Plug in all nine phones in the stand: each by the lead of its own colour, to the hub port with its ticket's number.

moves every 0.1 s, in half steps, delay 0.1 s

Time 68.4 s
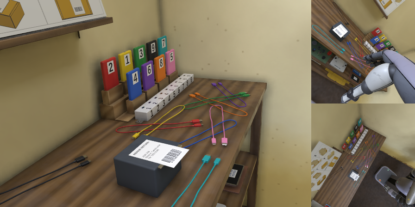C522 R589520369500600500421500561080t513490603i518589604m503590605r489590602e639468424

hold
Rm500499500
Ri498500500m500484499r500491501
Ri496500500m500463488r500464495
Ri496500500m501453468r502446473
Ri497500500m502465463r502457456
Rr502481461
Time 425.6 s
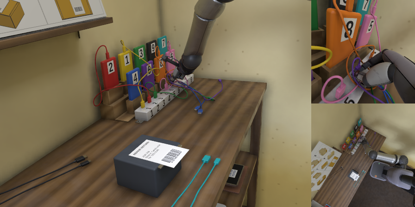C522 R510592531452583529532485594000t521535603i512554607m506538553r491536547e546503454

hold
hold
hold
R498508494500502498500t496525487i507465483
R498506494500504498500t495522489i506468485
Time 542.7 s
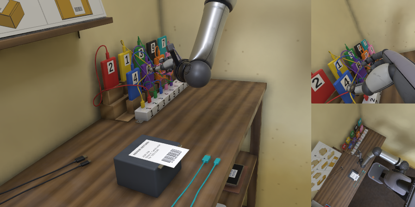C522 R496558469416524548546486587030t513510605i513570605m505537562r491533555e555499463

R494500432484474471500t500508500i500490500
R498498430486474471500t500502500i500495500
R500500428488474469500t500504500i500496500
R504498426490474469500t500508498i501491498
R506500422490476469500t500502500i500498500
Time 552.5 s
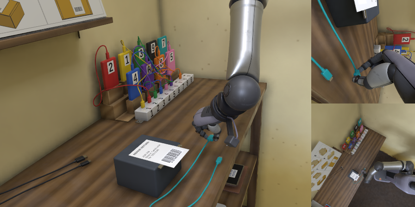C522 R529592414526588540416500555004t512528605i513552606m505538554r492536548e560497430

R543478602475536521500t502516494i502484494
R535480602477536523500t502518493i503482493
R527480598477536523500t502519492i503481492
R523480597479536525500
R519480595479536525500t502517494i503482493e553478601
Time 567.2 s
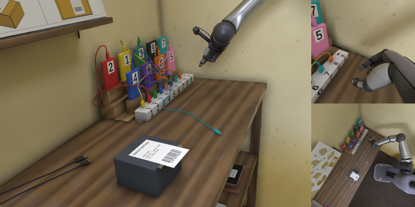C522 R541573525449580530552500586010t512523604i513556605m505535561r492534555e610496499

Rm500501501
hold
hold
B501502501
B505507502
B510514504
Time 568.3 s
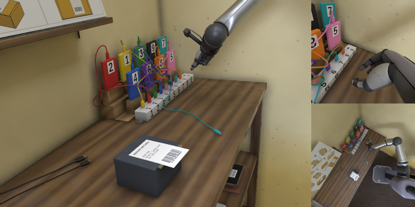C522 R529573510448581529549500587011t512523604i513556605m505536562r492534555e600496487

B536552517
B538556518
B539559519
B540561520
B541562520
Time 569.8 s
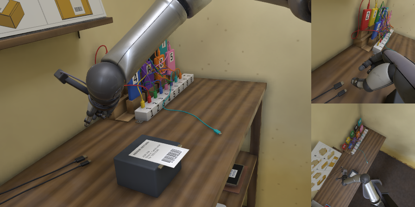C522 R454573407444581520533500594011t512523604i513556605m505536562r492534555e528496397

B508512504
hold
hold
hold
hold
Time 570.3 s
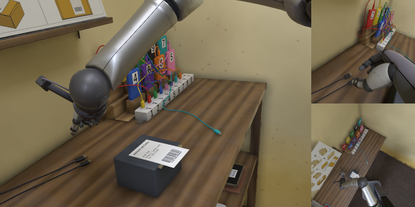C522 R449573399444581519532500595011t512523604i513556605m505536562r492534555e524496390

hold
R500498496
R502504498e500506500
R502520500e500522500
R502538500e500540500
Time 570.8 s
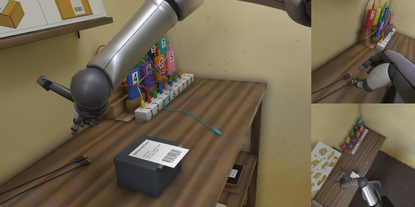C522 R450573399444581519532500595011t512523604i513556605m505536562r492534555e524496390

R500556498e496554498
R500564498e494560498
R500562498e494558498
R500556498e496554498
R502544498e506554502
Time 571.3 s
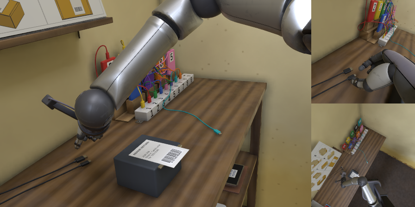C522 R450584400444581519532500595011t512523604i513556605m505536562r492534555e523506390

R500528498e510538505
hold
hold
R502498498
hold
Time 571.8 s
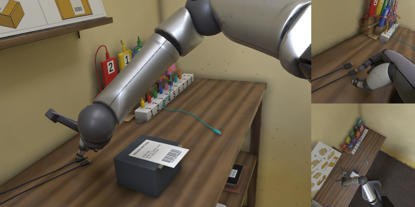C522 R450590400444581519532500595011t512523604i513556605m505536562r492534555e524513390

hold
hold
R490496493497490488500
R483494487493482476500
R477492485492474466500
R479492483490470459500
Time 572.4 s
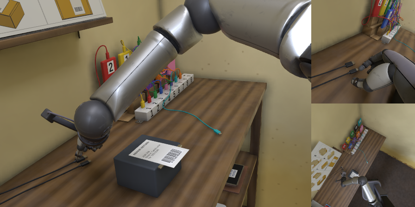C522 R448589399449585514526500596011t512523604i513556605m505536562r492534555e523512390

R483492485492470460500
R487492487494470460500
R489494489496470460500
R490494491498470458500
R492494496498470458500
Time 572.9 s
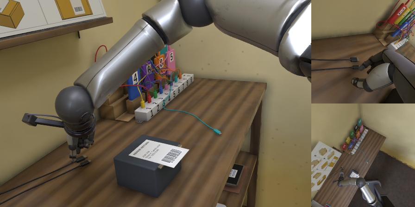C522 R446589396474597502505500600011t512523604i513556605m505536562r492534555e519508387

R494494500500470458500
R496494504502470460500
R498496506504470458500
R497496510506470460500
R495496514508470460500
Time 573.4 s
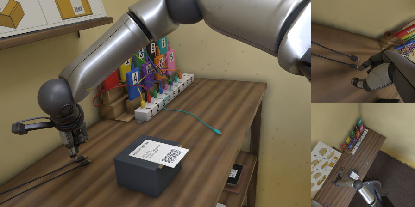C522 R445588396504600500484500599011t512523604i513556605m505536562r492534555e514506382

R495496518510470460500
R493498522512470461500
R491500524514470461500
R489502527516470461500
R486504531518470463500
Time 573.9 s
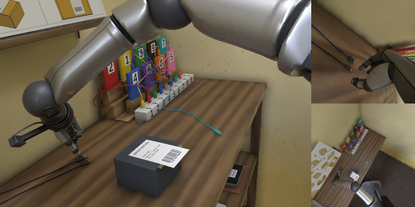C522 R445588401530595512464500593011t512523604i513556605m505536562r492534555e507507376

R484506533518470463500
R482510535520470465500
R478514537522470465500
R476520535524470467500
R476526531522474471500
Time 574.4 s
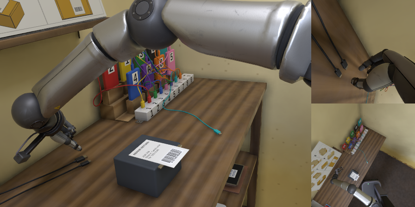C522 R441590409549581532445500583011t512523604i513556605m505536562r492534555e499513369

R483540519515480479500
R491550510
R498540502504496496500
R502522500
hold
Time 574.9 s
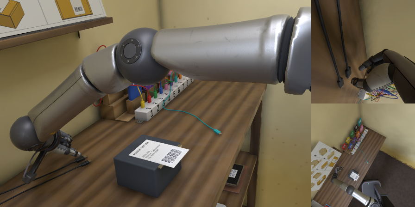C522 R439598413554572544436501577011t512523604i513556605m505536562r492534555e494526362

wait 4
R502496500
hold
hold
R502508500500498502500
R504520500500496502500
R504526498
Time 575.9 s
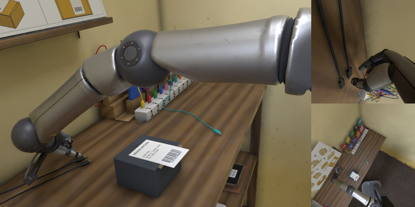C522 R439598413554572544436500577011t512523604i513556605m505536562r492534555e494527361

R502522498
R502516498
R500510498
hold
hold
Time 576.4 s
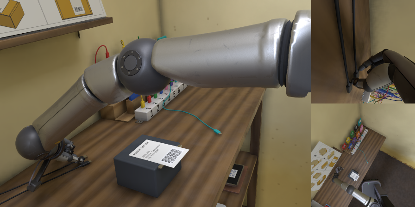C522 R439603413553572545435500576011t512523604i513556605m505536562r492534555e494530361

Rt501500500
hold
Rt501505500i500496500
hold
hold
Rt501505500i501495500
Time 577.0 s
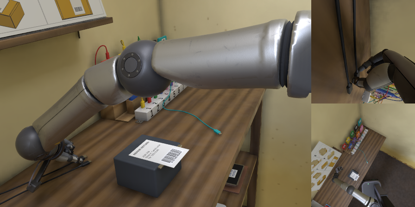C522 R439603413552572545435499576007t512526605i513554605m506536562r492534555e494531360

Rt501505500i501495500
Rt501501500
Rt501504498i501494498
Rt502509496i502489496m500500498r500500498
Rt502513495i503486495m500500497
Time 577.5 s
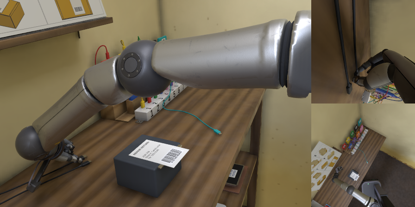C522 R439603413552572545435499576004t512528604i513553606m506536562r492534555e494531360

Rr500500497
R504498496t501512497i502487496m500500497
R502494496t501511497m500500497r500500498
R502486498r500500498
R502476498t501510497i502489496m500500497r500500498
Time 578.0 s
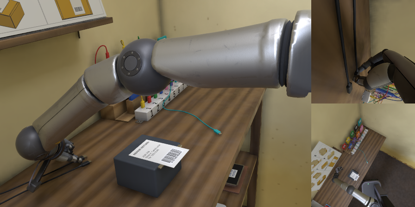C522 R439603413552572545435500576003t512529604i513552605m506537557r492534552e494530361

R502466498t501506498i501493498r500500498
R502460498t500505499i500495499m500500498r500501498
R504464500m500501499
Ri501494498r500501499
R502488498m500500501
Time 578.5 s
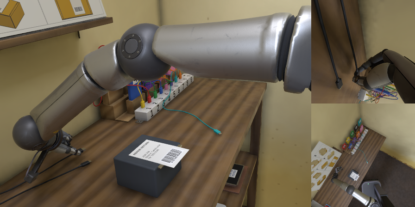C522 R439597413552572545435500576004t512528604i513553606m506537554r492535549e495525363

hold
hold
hold
R510468495498502502500t501508497
R523440487496504504500i501493498m500500499
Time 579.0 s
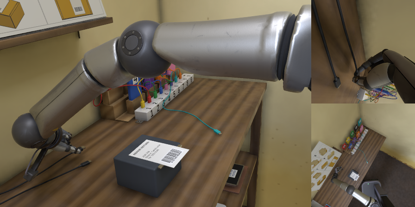C522 R439596413553572545435500576004t512527605i513552605m506537556r492535549e495523363

R547418475491510512500r500501499
R574418462485516519500t501509497i501491497m500501498
R593424451481522527500t501510497i501489497r500501499
R599432445478524529500t502512496i502487496
R595440445480524529500t502514495i502486495m500500499r500500499
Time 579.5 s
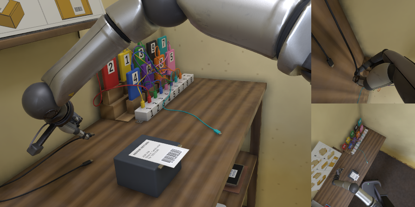C522 R450581407547581534442499582004t512528604i513552605m506538554r492536548e505505373

R585450449483520525500t503516495i503484494
R558466463489514515500t502518494i503483493
R531482478494508508500
hold
Rt502512496i502488496
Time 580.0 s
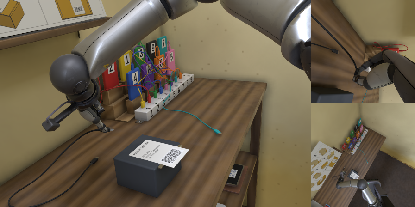C522 R463574399538590522451500587003t512529604i513551605m506538553r492536547e523498385

Rt502507498i501493498
hold
Rt501508498
B499498499
B498493497
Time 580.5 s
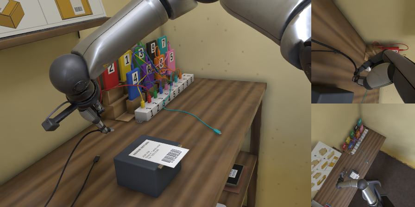C522 R463574399538590521452500588004t513528604i513552605m506538553r492536547e523498385

B495485493
B492476489
B488468484
B485460481
B482453477
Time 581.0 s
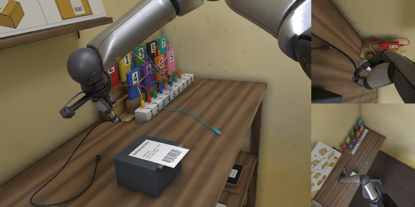C522 R468574411539590520454500589004t513528605i513552605m506538553r492536547e528498396

B480447474
B478442472
B477437470
B476434468
B474432467
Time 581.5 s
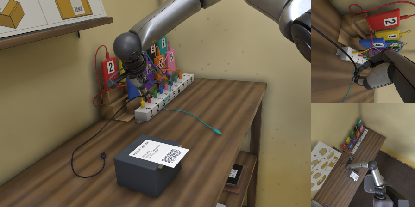C522 R489574455541590516464500593004t513528605i513552605m506538553r492536547e545498429

B473431466
B473431466
B474432467
B475434468
B477437469
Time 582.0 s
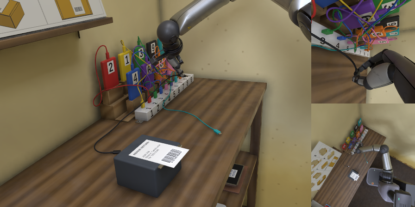C522 R519574501542590511475500597004t513528605i513552605m506538553r492536547e571498469

B478442472
B480447474
B483453477
B486460480
B488468485
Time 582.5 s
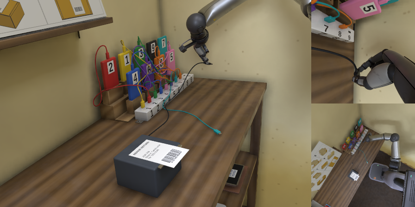C522 R547574534543590507485500599004t513528605i513552605m506538553r492536547e596498499

B491476489
B495484492
B498492496
hold
hold
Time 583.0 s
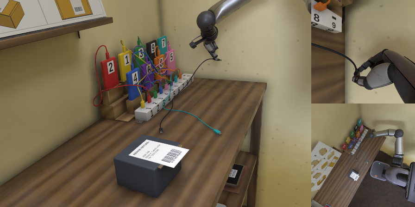C522 R556574545543590505488500599004t513528605i513552605m506538553r492536547e607498510

hold
hold
hold
hold
hold
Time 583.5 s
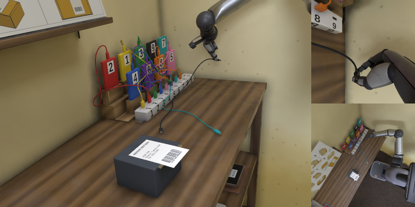C522 R556574545543590505488500599004t513528605i513552605m506538553r492536547e607498510

R490500493499506514500
R478504491498512528500
R470506490498516538500
R470506490498518542500
R470504490498518544500
R470504492500520544500
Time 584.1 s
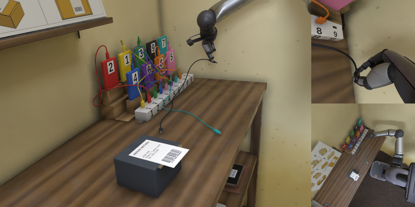C522 R552575543528596502495500600004t513528605i513552605m506538553r492536547e609500511

R470506494502518544500
R470506498504518544500t500509497
R472506500504518544500
R474506503504520544500
R476506505506520542500
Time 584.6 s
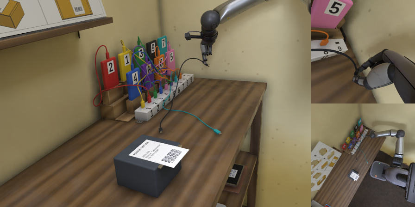C522 R544577543497600501508500600004t512528604i513552605m506538553r492536547e615505512

R476508507508518542500
R479508511510518543500
R481508515510518543500
R485508517510520543500
R485510517512518543500
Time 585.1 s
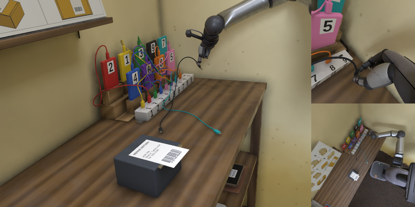C522 R539578545468594508522499598004t512528604i513552605m506538553r492536547e619511514

R489510519514518541500
R491512522516518541500
R495512526516520541500
R496512528518520541500
R498514530518520541500
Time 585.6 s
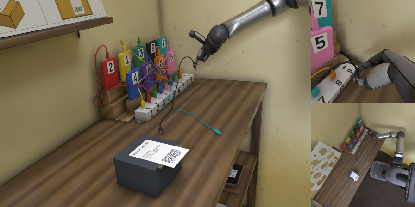C522 R536580550444580522535499594004t512528604i513552605m506538553r492536547e621517515

R498516532518518537500
R482522537514514529500
R464528544
R450530543
R452530537t502510497i501491497
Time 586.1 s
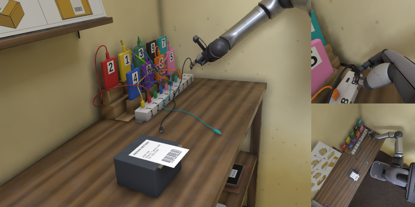C522 R533584558431562537546498589004t511528604i513552605m506538553r492536547e613515514

R467520522500500502500t503512496i502489496
Rt503514496i502487496
Rt502512496i501489496
Rt502508498i501493498
hold
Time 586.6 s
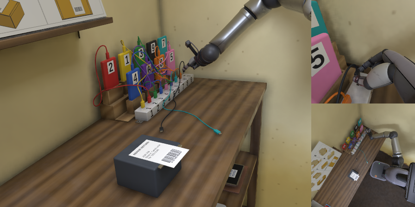C522 R526588564430561537546499589003t512529604i513552605m506538553r492536547e601515513

hold
Rt501508498
hold
hold
hold
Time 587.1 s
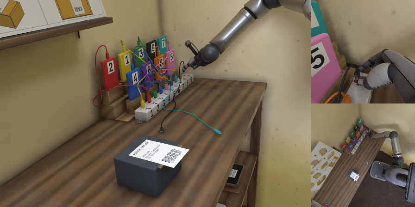C522 R526588563430561537546499589004t513528605i513552605m506538553r492536547e601514513

hold
hold
R500502498502506492500
R498504496503512488500
R496506496503512488500
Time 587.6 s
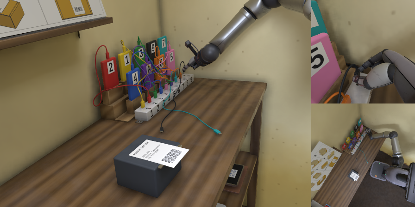C522 R527588564431562539547498588004t513528605i513552605m506538553r492536547e601514513

R498506496502508492500
R500506498
R502506498
R500504498
R500504498
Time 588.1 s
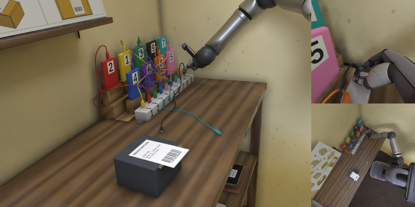C522 R526590563436564542551494586004t513528605i513552605m506538553r492536547e596514511

R500504498
R500506498
Rt501509497i501491498
R500506500t501511496i501490497
Rt501513495i501488496
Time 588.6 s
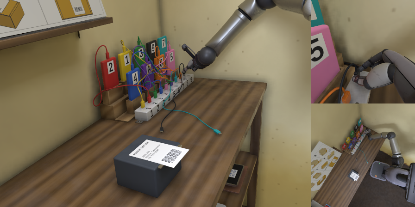C522 R526591563436564542551494586004t513528604i514552605m506538553r492536547e595515511

Rt501514495i502486495
Rt501516494i502485494
Rt502518493i503483493
R500500500t501518493
R500492498i503484494
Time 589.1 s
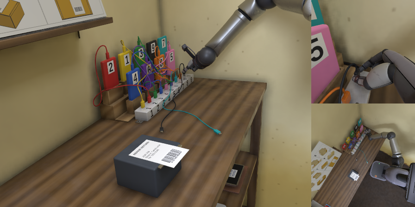C522 R526591563436564542551494586003t513529604i513551605m506538553r492536547e595515511

R500488498
R500486498
R500486498496500502500t502512496i501489496
R500486498488500503500t502507498i500493498
R500490498486500505500
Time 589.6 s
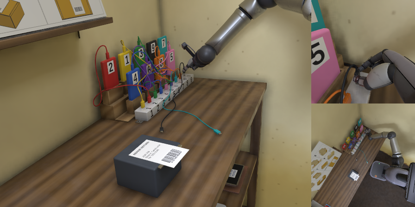C522 R526589563436564542551495586003t512529604i514552605m506538553r492536547e596514511

R500496498
hold
R500500498498500500500
hold
hold
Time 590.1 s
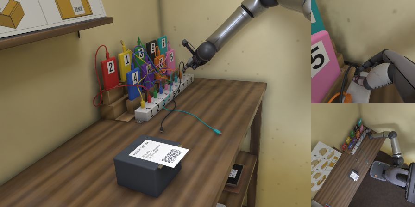C522 R526589563435566538551502586004t512528604i513553605m506538553r492536547e598513512

hold
R500500498500502502500
R500502498
R500504498
R500504498
R500504498
